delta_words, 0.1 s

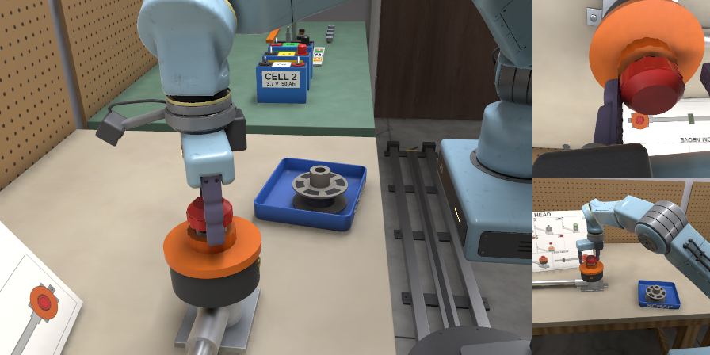R -72 277 483, 0 100 -1, 20 -1 -98, 62. Camera 426, -2 46 89, 100 3 0

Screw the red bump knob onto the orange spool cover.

R left 9 down 1 away 4 ccw 12
